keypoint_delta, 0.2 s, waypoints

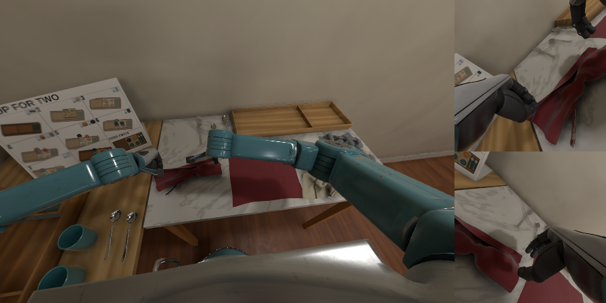R -47 489 351, 0 100 0, -13 0 99, 33, tips 15 23 125, 21 71 125, 4 71 125. L -254 489 288, 1 100 0, 13 0 -99, 0, tips 13 -48 120, 21 -50 124, 4 -54 124. Base. Camera 1401, 0 79 61, 100 0 0

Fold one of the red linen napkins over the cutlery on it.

R500500500501500496500500504t500500500i500500500m500501500 L501491495499500500499500500t506478487i498516491m501508496 B500500500
